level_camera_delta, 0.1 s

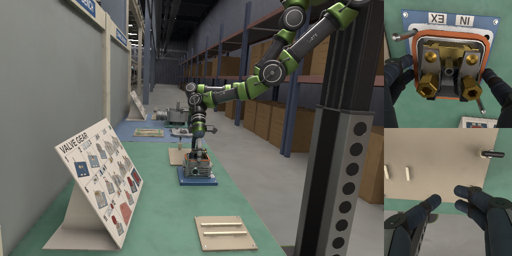R 23 296 1414, 1 100 0, -30 0 95, 18, tips 0 -18 145, 12 17 146, -12 17 146. L 44 335 1079, 1 100 0, 11 0 -99, 96, tips 0 58 146, 12 -55 147, -12 -54 147. Base. Camera 437, 1 19 98, 100 -6 0

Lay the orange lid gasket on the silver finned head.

R500500500500500500501t500500500i500500500m500500500 L499503500500500500485t500495500i500503500m500505501 B500500500
